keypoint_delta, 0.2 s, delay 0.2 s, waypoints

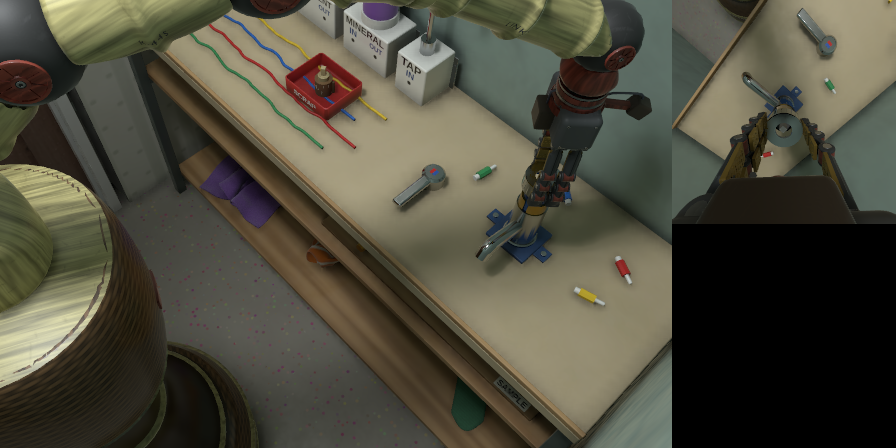R 306 809 587, 0 100 0, 4 0 100, 53. Camera 973, 0 85 53, 100 0 0

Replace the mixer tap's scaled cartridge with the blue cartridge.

R501521500500499508499499490
